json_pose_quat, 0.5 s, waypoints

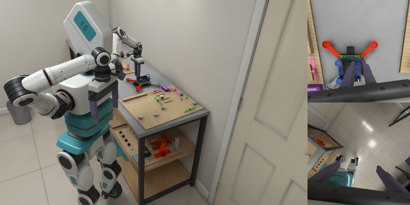R 318 -194 403, 0 0 -100, 0 -100 0, 128. L -81 745 84, 0 0 -100, -91 42 0, 24. Base. Camera 881 -875 1020, -37 75 -54, 89 46 3
{"right": {"position": [0.318, -0.194, 0.403], "rotation": [0.000, -1.000, 0.000, 0.000], "gripper": 0.128}, "left": {"position": [-0.081, 0.745, 0.084], "rotation": [0.002, -0.538, 0.843, 0.000], "gripper": 0.024}, "base": [0.000, 0.000, 0.000]}

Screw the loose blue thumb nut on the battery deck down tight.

{"left": {"position": [-0.081, 0.745, 0.079], "rotation": [0.003, -0.340, 0.940, 0.000], "gripper": 0.000}}
